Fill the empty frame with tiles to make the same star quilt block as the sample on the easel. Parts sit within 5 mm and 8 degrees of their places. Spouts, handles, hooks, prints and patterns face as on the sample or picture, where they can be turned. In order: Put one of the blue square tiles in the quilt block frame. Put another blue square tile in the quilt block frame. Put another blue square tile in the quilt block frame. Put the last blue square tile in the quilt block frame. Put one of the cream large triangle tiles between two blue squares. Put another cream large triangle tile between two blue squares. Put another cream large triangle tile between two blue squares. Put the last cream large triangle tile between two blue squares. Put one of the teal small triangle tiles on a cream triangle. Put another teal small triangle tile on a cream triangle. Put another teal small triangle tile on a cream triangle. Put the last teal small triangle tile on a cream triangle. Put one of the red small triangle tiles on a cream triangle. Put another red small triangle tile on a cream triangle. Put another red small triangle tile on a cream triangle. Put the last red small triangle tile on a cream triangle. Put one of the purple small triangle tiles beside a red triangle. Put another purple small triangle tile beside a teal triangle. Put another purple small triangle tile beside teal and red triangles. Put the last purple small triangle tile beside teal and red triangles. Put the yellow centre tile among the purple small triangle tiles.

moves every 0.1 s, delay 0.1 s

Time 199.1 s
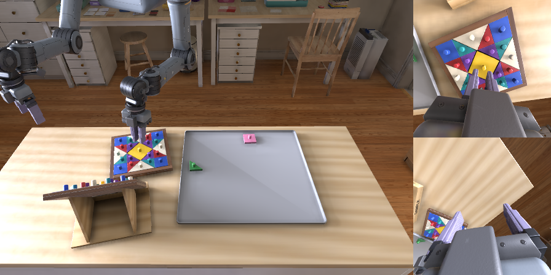C544 R347648433500600500420500559094e356617519 L435679432494598483405500532020e475638523

hold
L500500500500500499540e509499495
L506493506500500500540e511499502
L516482515500500500540e512499515
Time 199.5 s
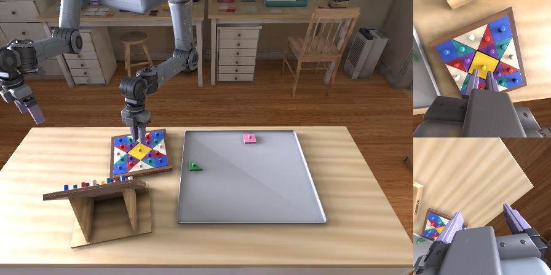C544 R347648433500600500420500559094e356617519 L436677433494598483405500532025e479638523

L526481527500500500540
L533487533500500500540
L534494535500500500540
L532498532
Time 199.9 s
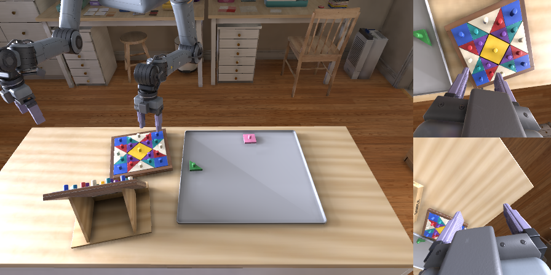C544 R347648433500600500420500559094e356617519 L451671448494598483405499532079e483636539

L526500525
L518500517
L509500509
L503500503
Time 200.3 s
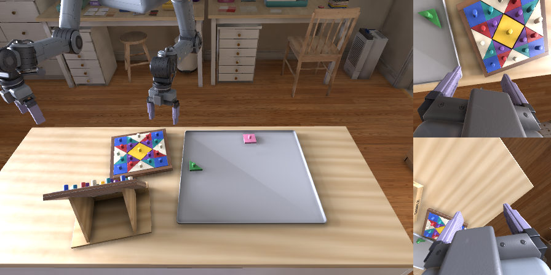C544 R347648433500600500420500559094e356617519 L458671455494598483405499532094e482632551

L501500500500500499500
hold
hold
hold
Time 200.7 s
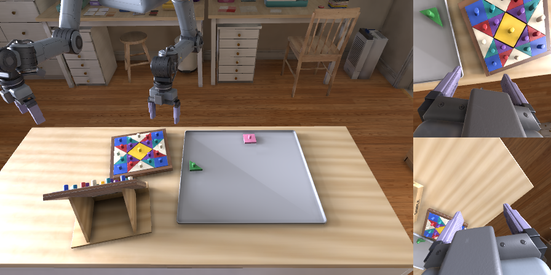C544 R347648433500600500420500559094e356617519 L458671455495598483405500532094e483632551

hold
hold
hold
hold
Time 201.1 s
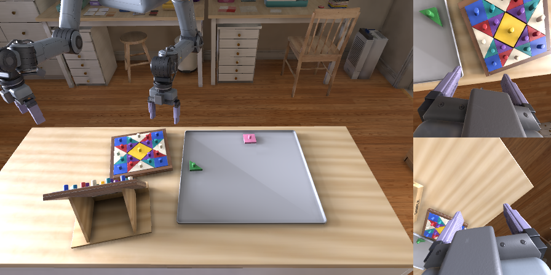C544 R347648433500600500420500559094e356617519 L458671455494598483405500532094e483632551

hold
hold
hold
hold
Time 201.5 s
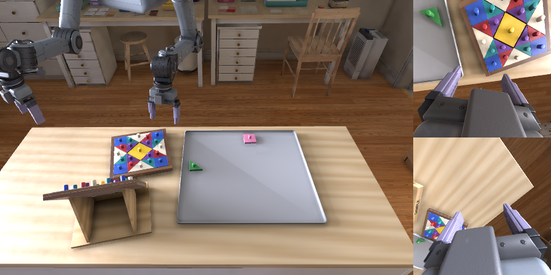C544 R347648433500600500420500559094e356617519 L458671455494598483405500532094e483632551

done
